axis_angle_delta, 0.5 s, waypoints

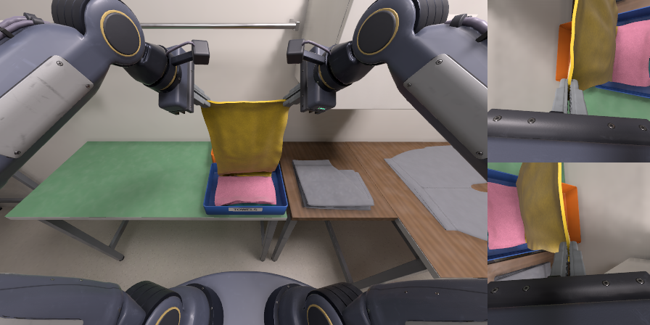R 452 -113 443, 65 32 -69, 73 -1 69, 3. L 450 99 442, 65 -33 -69, -73 0 -68, 3. Base. Head 0 45. Camera 53 0 623, 71 0 -71, 0 -100 0

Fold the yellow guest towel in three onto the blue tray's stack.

right position: -3.1 0.0 -3.8; rotation: 0.00 1.00 -0.02 3.1; gripper: 0.0
left position: -2.8 0.0 -3.7; rotation: 0.00 1.00 0.01 2.6; gripper: 0.0
